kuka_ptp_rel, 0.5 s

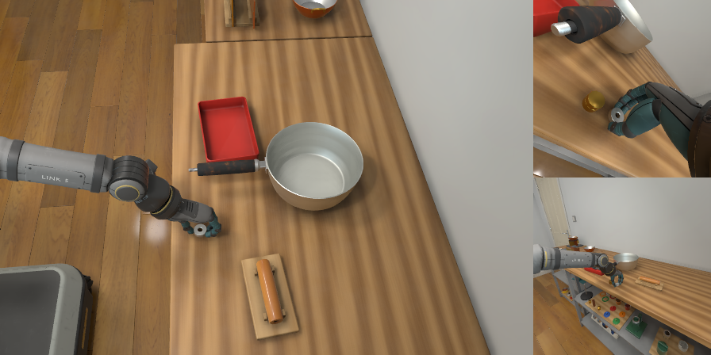R joints 19 51 18 60 -22 34 10, 684 -89 12, 0 0 -100, 99 -15 0, 23, tips 12 21 104, 20 58 105, 6 57 105. Torso joints 472. Base. Camera 736 -580 868, 9 58 -81, 99 -11 4

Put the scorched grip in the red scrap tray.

PTP_REL {A1 -8.91, A2 -11.79, A3 -9.39, A4 6.88, A5 -2.88, A6 6.09, A7 20.33}
GRIP(37.2)
SET_thumb({thumb_x 0.8, thumb_y -6.7, thumb_z 0.0})
SET_index({index_x -0.1, index_y 5.0, index_z 0.0})
SET_middle({middle_x 0.0, middle_y 6.1, middle_z 0.0})
